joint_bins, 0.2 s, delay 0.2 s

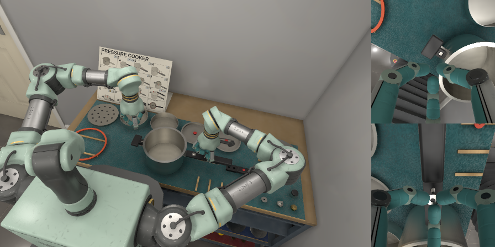R joints 101 53 -104 116 -117 98 62, 442 -261 131, 1 0 -100, -87 49 -1, 11, tips 0 -14 133, 12 6 133, -10 8 133. L joints 101 23 -87 106 -117 116 17, 444 61 227, 0 0 -100, 89 -46 -1, 13, tips 0 15 147, 12 -7 146, -12 -7 146. Torso joints 305. Base. Camera -120 -245 976, 64 10 -76, 24 -97 7

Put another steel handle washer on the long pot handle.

125 128 128 128 126 126 129 0 128 129 127 127 128 126 128 128 127 128 128 128 128 128 128 128 23 128 128 128 128 128 128 128 128 128 128 128 128 128
